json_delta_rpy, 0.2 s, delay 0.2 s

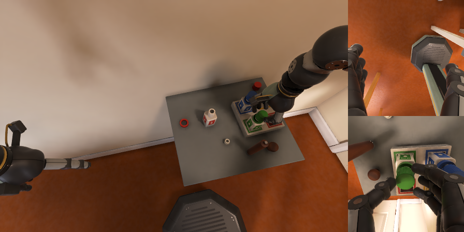R 481 -271 155, 1 1 -100, 100 4 1, 35, tips 0 -25 145, 23 17 145, 0 28 147, -23 18 146. L 411 379 278, 0 0 -100, 0 -100 0, 126, tips 0 76 145, 23 -74 147, 0 -74 147, -23 -74 147. Base. Camera 295 65 707, 41 -4 -91, -22 -97 -6

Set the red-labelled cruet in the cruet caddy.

{"right": {"position": {"x": 12.5, "y": 29.4, "z": -1.8}, "rotation": {"roll": -0.1, "pitch": -0.3, "yaw": 17.1}, "grip": 0.34, "thumb": {"thumb_x": 0.0, "thumb_y": -2.6, "thumb_z": 0.1}, "index": {"index_x": 0.0, "index_y": 3.5, "index_z": 0.7}, "middle": {"middle_x": 0.0, "middle_y": 2.3, "middle_z": 0.3}, "ring": {"ring_x": 0.0, "ring_y": 4.1, "ring_z": -0.3}}, "left": {"position": {"x": 0.6, "y": 0.8, "z": -0.5}}}
